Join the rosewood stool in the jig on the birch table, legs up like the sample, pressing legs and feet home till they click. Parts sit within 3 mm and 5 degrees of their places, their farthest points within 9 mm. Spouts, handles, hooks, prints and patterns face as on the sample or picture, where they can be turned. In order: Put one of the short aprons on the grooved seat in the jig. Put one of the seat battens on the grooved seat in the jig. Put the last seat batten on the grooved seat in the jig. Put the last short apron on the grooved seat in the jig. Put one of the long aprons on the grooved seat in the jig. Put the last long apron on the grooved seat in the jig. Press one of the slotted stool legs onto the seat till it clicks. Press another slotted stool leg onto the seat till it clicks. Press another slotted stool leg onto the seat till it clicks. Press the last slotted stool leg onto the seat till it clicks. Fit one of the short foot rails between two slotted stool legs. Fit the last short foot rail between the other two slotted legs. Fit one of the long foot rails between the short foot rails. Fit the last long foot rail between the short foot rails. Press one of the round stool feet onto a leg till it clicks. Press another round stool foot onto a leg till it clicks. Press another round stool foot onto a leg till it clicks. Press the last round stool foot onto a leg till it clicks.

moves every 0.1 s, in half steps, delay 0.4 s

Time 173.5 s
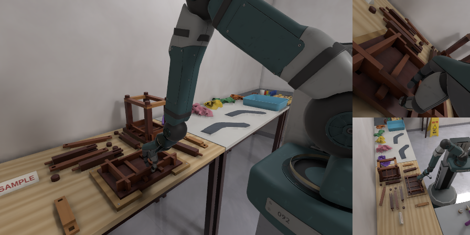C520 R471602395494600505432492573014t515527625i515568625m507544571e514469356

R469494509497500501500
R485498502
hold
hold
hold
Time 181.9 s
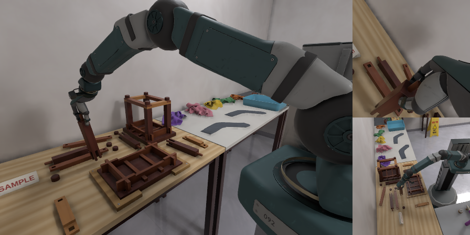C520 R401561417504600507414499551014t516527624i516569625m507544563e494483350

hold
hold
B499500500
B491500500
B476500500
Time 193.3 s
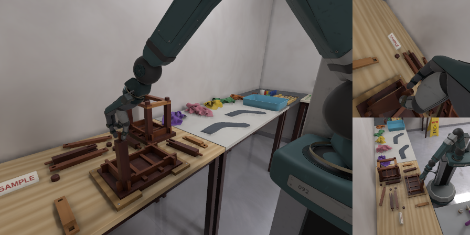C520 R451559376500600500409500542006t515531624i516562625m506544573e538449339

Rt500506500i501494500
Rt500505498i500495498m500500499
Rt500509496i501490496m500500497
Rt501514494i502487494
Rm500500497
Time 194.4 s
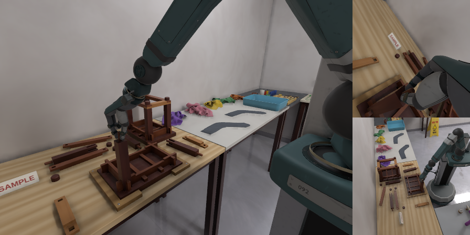C520 R451560376500600500409500542000t515536624i516557625m507544571e538449339

R503528499
R504532498m500500497
R505534499
R504536500
Rm500501498
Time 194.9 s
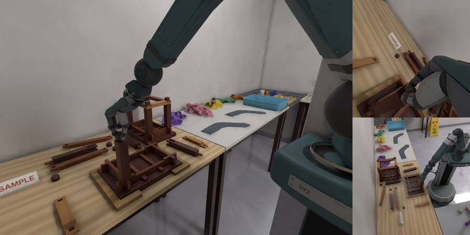C520 R451561376499600500409499542000t515536624i516557625m507544567e537449340

R504538500
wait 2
R503520499
R500504500t501510497i502490497
R498502499t500503499i500497499
R500502500t500499500i500501500
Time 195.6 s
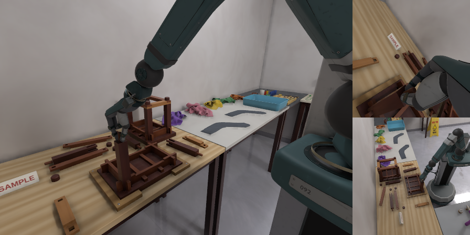C520 R451561376498600501410498543000t516536624i516556625m507545563e537449340

Rt500497500i499503500
Rt500495500i499505500
Rt500490500i499511500m500499505
Rt500493500i499513500m500499504
Ri499513500m500499508
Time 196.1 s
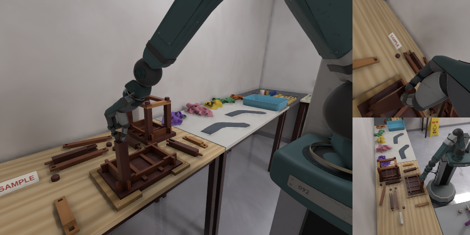C520 R451561376500600500409500542002t515534624i516558625m507545562e538449339

Ri500505500m499500505
Ri500499500m499500506
R500498500m500500502
R500490500i500497500m500500502
R499480502t500492500i500505500m500500502
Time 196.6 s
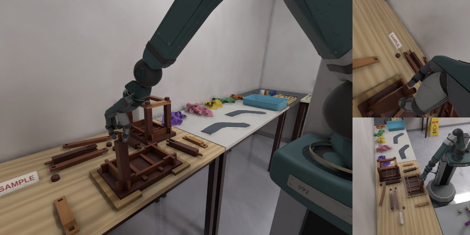C520 R451561376500600500409500542017t515526624i515571625m507544569e538449339

R498462508502500501500
R493450519504498500500
R482456545513492501500
R470470569522484502500
R467486578528480500500
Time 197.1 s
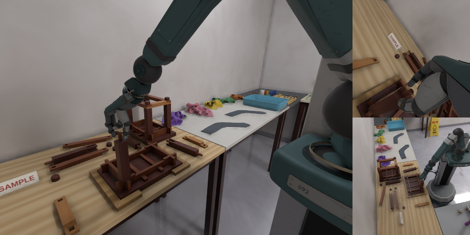C520 R450558376500600500409500542021t515522624i515572625m506544573e538449339

R469494575528480500500
R472498570525484501500
R477498561522488502500
R484500546516492500500
R490500529509494501500
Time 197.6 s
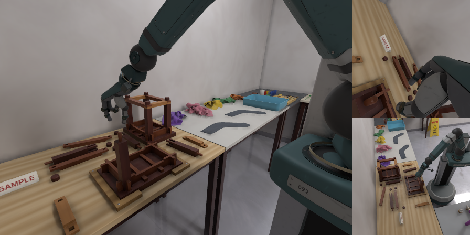C520 R444550391498599516405493531027t515518624i515575625m506544574e539449341

R494500513504498500500
hold
R502500501
hold
hold
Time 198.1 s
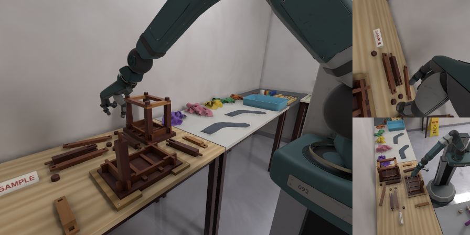C520 R439550403496595530403489522027t515518624i515575625m506544574e534454347

hold
B500500504
B500500516
B500500534
R499500497 B500500552
R499500497 B500500563
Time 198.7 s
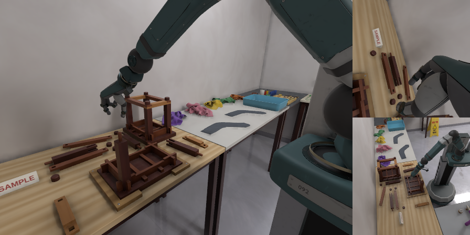C520 R439550403496595530403489522027t515518624i515575625m506544574e534454347

R499500497 B500500569
B500500569
B500500564
B500500554
B500500539
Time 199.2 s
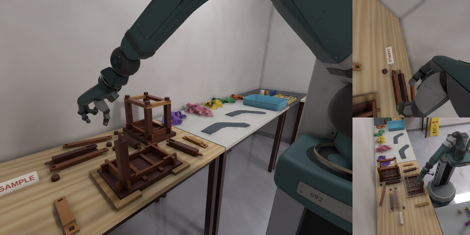C520 R429550378491595529401489506027t515518624i515575625m506544574e532454339

B500500521
R501500503 B498500507
B492500502
B482500504
B473500507
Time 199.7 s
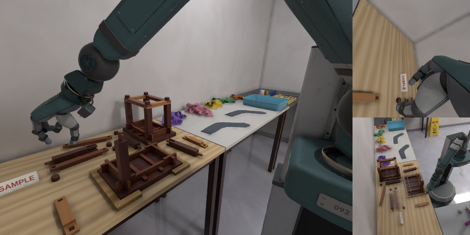C520 R423550346486595527401489487027t515518624i515575625m506544574e531454326

B464500510
B457500513
B449499516
B443499518
B438499519
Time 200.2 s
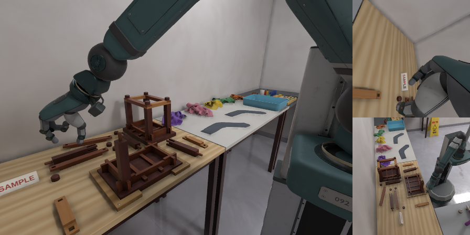C520 R428550350485595526402489485027t515518624i515575625m506544574e535454330

B434499519
B430499521
B427498522
B426498523
B426498521
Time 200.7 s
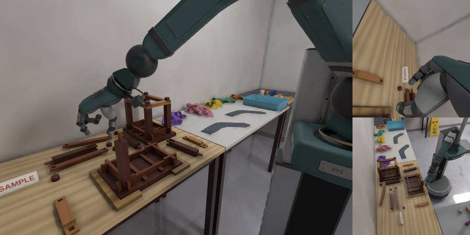C520 R443550363484595526403489479027t515518624i515575625m506544574e550454349

B427499519
B429499520
B433499520
R499500497 B437499520
B443499518
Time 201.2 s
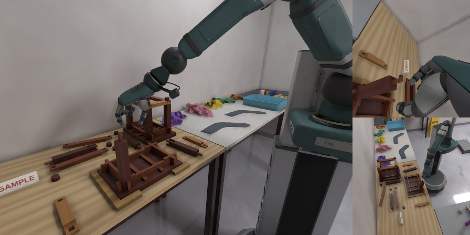C520 R462550383482595524405489472027t515518624i515575625m506544574e570454376

B449499516
B456499513
R498500499 B464499510
B472499507
B481500504
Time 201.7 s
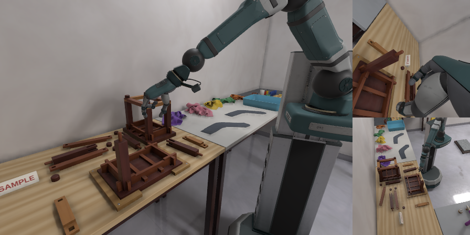C520 R477549401480595523407489465027t515518624i515575625m506544574e586454403

B490500501
hold
R499502497
hold
hold
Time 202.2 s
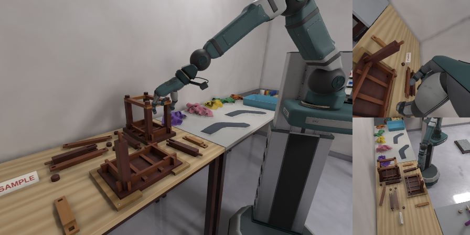C520 R484549410479595522408489462027t515518624i515575625m506544574e593454417

hold
hold
R494506506502500501500
R488516516503498502500
R475532529509498505500
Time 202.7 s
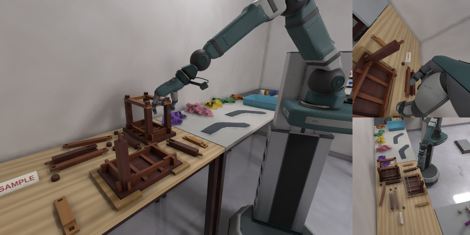C520 R484550410480595522408489462027t515518624i515575625m506544574e594454418

R464546541512496507500
R452560553518492509500
R446568563522490511500
R444572566525488513500
R444572566527488514500
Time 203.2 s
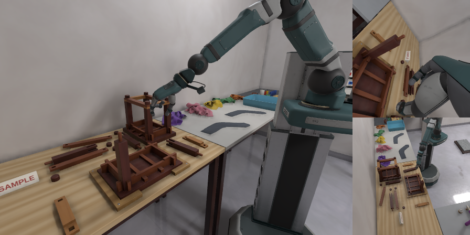C520 R480554414477594526409488461027t515518624i515575625m506544574e591456418

R445572565528486515500
R445574565531486514500
R444574566531488514500
R444574566531490511500
R445574565529490510500
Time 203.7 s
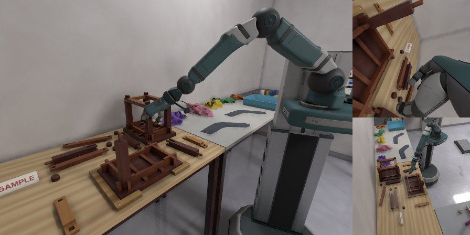C520 R465571431465584541414489450027t515518624i515575625m506544574e577471423

R446574563529492510500
R454572554523492509500
R464566541519494507500
R478550524
R490534508
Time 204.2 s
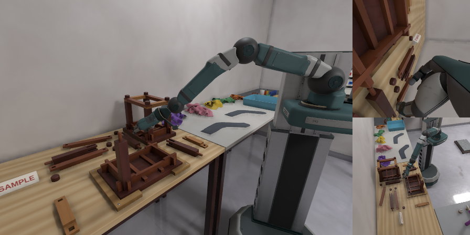C520 R451590448453567557420496440027t515518624i515575625m506544574e565494430

R497516501
hold
hold
R500504500500500500500
R500510500
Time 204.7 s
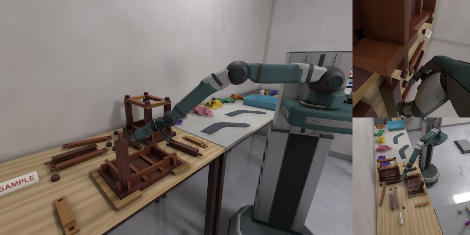C520 R444603456449559563422500437027t515518624i515575625m506544574e561515433

R500520500
R500526500
R500530500
R500530500
R500524500
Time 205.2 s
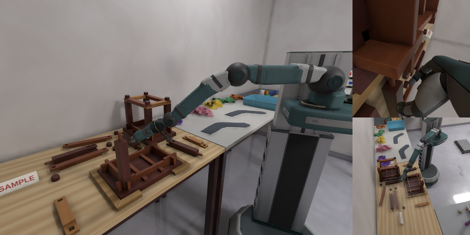C520 R444605456449559563422500437027t515518624i515575625m506544574e561517433

R501516498
hold
Rt500500501
hold
Rt500505500i500496500
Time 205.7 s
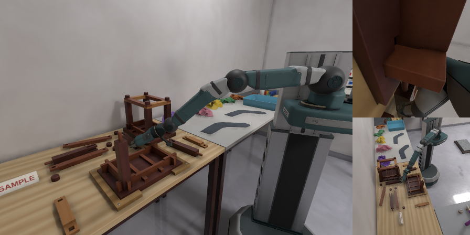C520 R444611456449559563422500437027t515518624i515575625m506544574e561524433

hold
Rt501506500i500496500
Rt501500500i500496500
R505504510i500496500
Rt501498500i500496500
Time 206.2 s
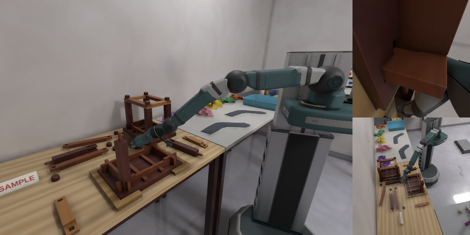C520 R443612455449560562422500437024t514519624i515574625m506544574e561525433

Rt501503500i500499500
Rt502509499i501495499m500500498
Rt502514498i501491498m500500497
Rt502514497i501489497m500500497
Ri501488497m500500497
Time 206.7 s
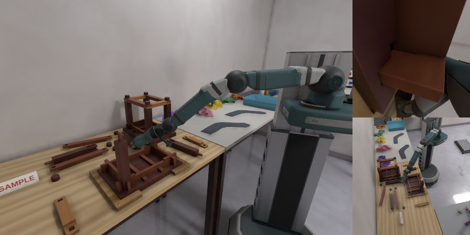C520 R443612454450560562423500437021t514520624i515568625m506544574e561525432

Rm500500497
Rm500500497
Rt502512497m500500497
Rm500500497
hold
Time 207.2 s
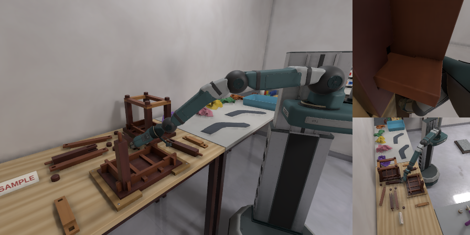C520 R443611454450561562423500437015t514525624i515567625m506544570e561525432

R508500521m500500497
R508490521
R511470521
R511450521502502504500t502512498m500501498
R507430516492506502500t501510498i501491498
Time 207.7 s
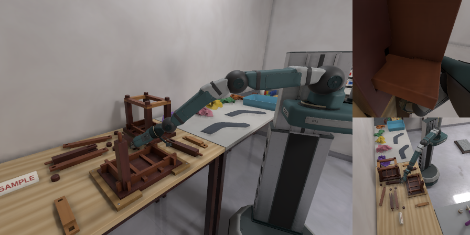C520 R443611453450561561423500437015t514525624i515567625m506544566e561525432

R505422508482512499500t501509498i501492498
R506422501473516498500t500510498i501491498
R507428497470520496500t501512497i502489497
R507436497468520495500
R505442496468522495500
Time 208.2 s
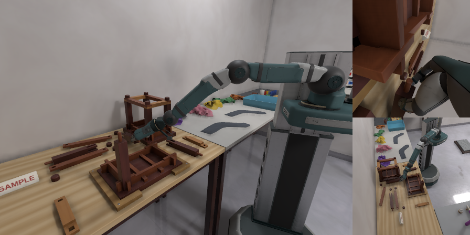C520 R444600455451562561421498439016t515525624i515567625m506545563e561514433

R506448494468522495500
R506448494468522495500
R504450493468522495500
R504452493468524495500
R505454496470524496500
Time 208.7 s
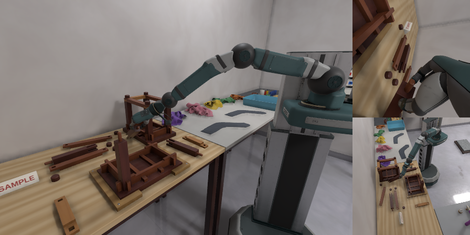C520 R446584453463579548412486456016t515525624i516567625m506545562e564499433

R507454497470524496500
R507454497471524494500
R505454496471524494500
R505454496471526494500
R507454497471526494500
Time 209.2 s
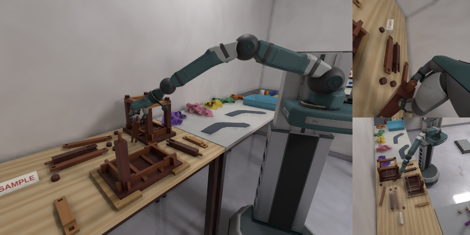C520 R448572451475592530404480479016t515525624i516567625m506545562e567491433

R507454497473526495500
R508452495473526495500
R508450495473528495500
R509450494473528495500
R512456491474526493500
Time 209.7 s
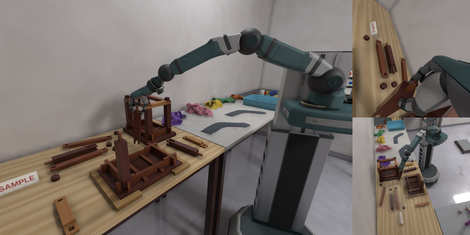C520 R450561449484598509402484507016t515525624i516567625m506545562e569485433

R514464488475526494500
R511494490480522495500
R505524496483518497500
R502534501489514498500
R501524503494508499500
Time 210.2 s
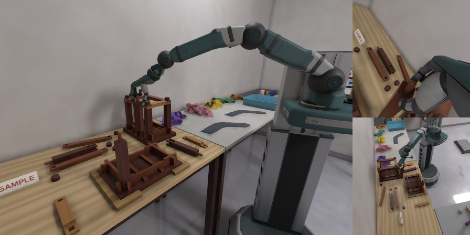C520 R452549446489599488406493533016t515525624i516567625m506545562e572480433

R502512501
hold
R500500500500500500500
hold
hold
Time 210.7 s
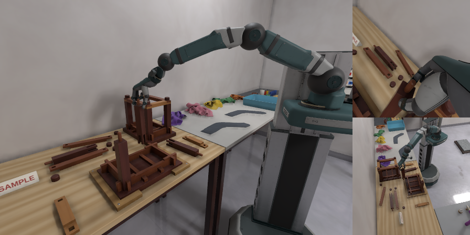C520 R453554445489597478411500545016t514525624i516567625m506545562e571481433

hold
B503500498
B512500492
B525500483
B539499474
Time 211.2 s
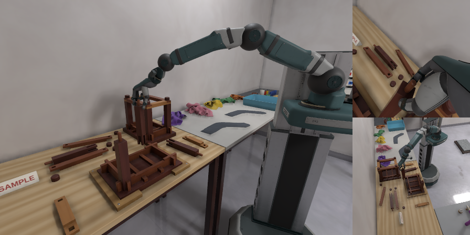C520 R454554445489597478411500545016t514525624i516567625m506545562e571481433

R498500496 B550498466
R500498500500502500500 B559498461
B564498460
R500498500 B566498458
B565497456
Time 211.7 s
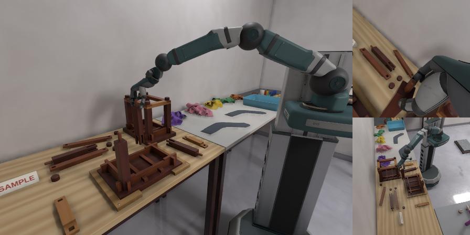C520 R450554445487597479413500550016t514525624i516567625m506545562e568481428

B561497459
R501500503 B555498465
B545499473
B533499480
R502498501 B519499487
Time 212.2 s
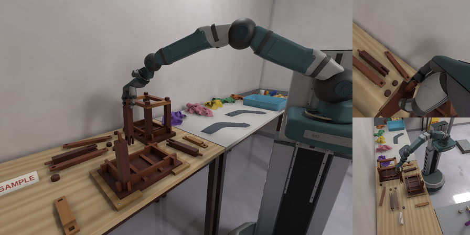C520 R439554447484597481423500563016t514525624i516567625m506545562e553481412

R502496501
R503496499500500500500
hold
hold
hold
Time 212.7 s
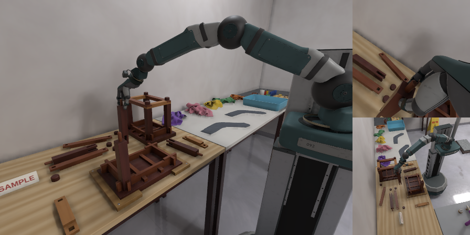C520 R433554447483597482428500569016t514525624i516567625m506545562e543481402

R503498499 B500500500
R506498501
R510496499
R517496499
R530494497500502500500
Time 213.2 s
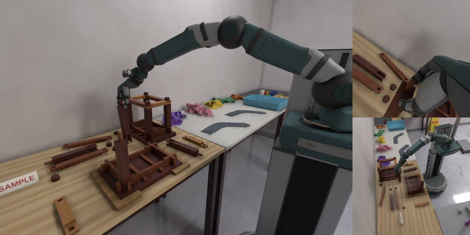C520 R433554447483597482428500569016t514525624i516567625m506545562e543481402

R542490497
R556490496499502497500
R568488496499504497500
R575488496499504497500
R580486495499504497500
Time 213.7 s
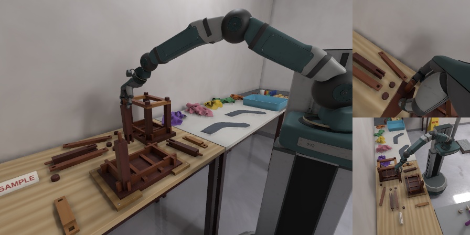C520 R438553446483597482428500570016t514525624i516567625m506545562e545477401

R577490493499504497500
R571492494499504497500
R560498497
R548502498499502497500
R532506498
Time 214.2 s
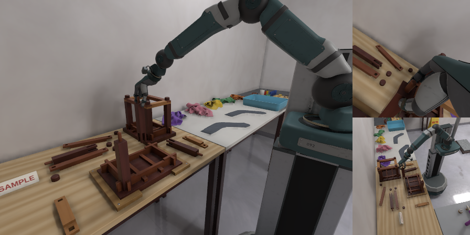C520 R456550445483597483431501572016t514525624i516567625m506545562e556463399

R519508500
R509506501
R504502500500500500500
hold
R500500500
